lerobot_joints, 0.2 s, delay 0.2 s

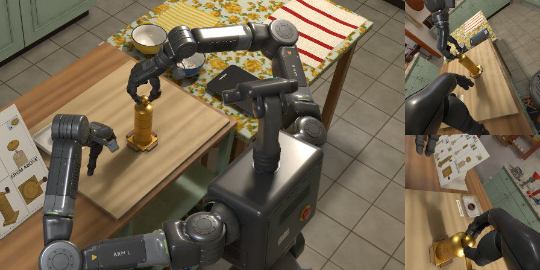R joints 118 43 -93 103 97 -61 16, 510 -102 200, 0 0 -100, 69 72 0, 18, tips 14 27 124, 24 60 125, 7 59 126, -10 43 56, -22 42 51. L joints 93 55 -54 109 111 -86 -17, 419 169 233, -1 -1 -100, -26 97 0, 94, tips 15 7 125, 24 -101 125, 6 -102 126, -10 -40 66, -21 -39 59. Torso joints 197. Base. Camera -418 1008 1571, 37 -58 -72, -78 -61 9
{"right_j1.pos": 117.7, "right_j2.pos": 42.6, "right_j3.pos": -93.4, "right_j4.pos": 102.7, "right_j5.pos": 96.6, "right_j6.pos": -61.4, "right_j7.pos": 16.3, "right_grip.pos": 18, "right_thumb_x.pos": 13.9, "right_thumb_y.pos": 26.8, "right_thumb_z.pos": 124.2, "right_index_x.pos": 24.2, "right_index_y.pos": 59.6, "right_index_z.pos": 125.4, "right_middle_x.pos": 6.8, "right_middle_y.pos": 59.3, "right_middle_z.pos": 125.7, "right_ring_x.pos": -10.4, "right_ring_y.pos": 42.8, "right_ring_z.pos": 55.6, "right_little_x.pos": -22.0, "right_little_y.pos": 42.0, "right_little_z.pos": 51.0, "left_j1.pos": 93.2, "left_j2.pos": 55.4, "left_j3.pos": -54.0, "left_j4.pos": 108.8, "left_j5.pos": 111.4, "left_j6.pos": -85.6, "left_j7.pos": -16.9, "left_grip.pos": 97, "left_thumb_x.pos": 15.4, "left_thumb_y.pos": 7.3, "left_thumb_z.pos": 124.5, "left_index_x.pos": 23.8, "left_index_y.pos": -100.7, "left_index_z.pos": 125.3, "left_middle_x.pos": 6.0, "left_middle_y.pos": -101.7, "left_middle_z.pos": 125.6, "left_ring_x.pos": -10.2, "left_ring_y.pos": -40.0, "left_ring_z.pos": 65.8, "left_little_x.pos": -21.4, "left_little_y.pos": -38.9, "left_little_z.pos": 59.3, "t1.pos": 197.2, "forward.pos": 0.0, "left.pos": 0.0, "turn_left.pos": 0.0}

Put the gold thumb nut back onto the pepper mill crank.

{"right_j1.pos": 126.5, "right_j2.pos": 33.9, "right_j3.pos": -101.6, "right_j4.pos": 109.0, "right_j5.pos": 77.7, "right_j6.pos": -77.8, "right_j7.pos": 78.0, "right_grip.pos": 3, "right_thumb_x.pos": 17.9, "right_thumb_y.pos": 41.9, "right_thumb_z.pos": 120.2, "right_index_x.pos": 22.2, "right_index_y.pos": 52.6, "right_index_z.pos": 123.4, "right_middle_x.pos": 6.2, "right_middle_y.pos": 50.7, "right_middle_z.pos": 121.8, "right_ring_x.pos": -10.6, "right_ring_y.pos": 43.1, "right_ring_z.pos": 55.2, "right_little_x.pos": -21.4, "right_little_y.pos": 41.2, "right_little_z.pos": 51.4, "left_j1.pos": 93.2, "left_j2.pos": 55.4, "left_j3.pos": -54.0, "left_j4.pos": 108.8, "left_j5.pos": 111.4, "left_j6.pos": -85.6, "left_j7.pos": -17.0, "left_grip.pos": 98, "left_thumb_x.pos": 15.4, "left_thumb_y.pos": 7.4, "left_thumb_z.pos": 124.7, "left_index_x.pos": 23.9, "left_index_y.pos": -100.9, "left_index_z.pos": 125.9, "left_middle_x.pos": 6.1, "left_middle_y.pos": -102.1, "left_middle_z.pos": 125.3, "left_ring_x.pos": -10.2, "left_ring_y.pos": -39.9, "left_ring_z.pos": 65.8, "left_little_x.pos": -21.7, "left_little_y.pos": -38.9, "left_little_z.pos": 58.4, "t1.pos": 196.9, "forward.pos": 0.1, "left.pos": 0.0, "turn_left.pos": 0.0}
